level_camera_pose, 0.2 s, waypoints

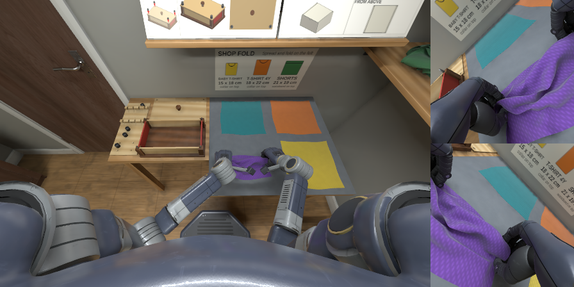R 248 710 299, 0 100 0, -19 0 98, 20, tips 16 33 121, 21 67 124, 4 69 124, -12 68 122, -28 71 109. L 53 711 289, 0 100 0, -9 0 -100, 0, tips 17 -47 118, 21 -61 123, 4 -61 123, -13 -65 122, -28 -67 110. Base. Head 0 60. Camera 724, 0 87 50, 100 0 0
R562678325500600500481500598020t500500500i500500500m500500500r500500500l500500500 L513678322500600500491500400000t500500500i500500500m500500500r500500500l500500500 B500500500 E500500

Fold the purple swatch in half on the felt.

R562678325500600500481500598021t500495502i500502501m500502501r500503500l500503500 L513678322500600500491500400014t499516505i500494501m500494502r500497500l500497500
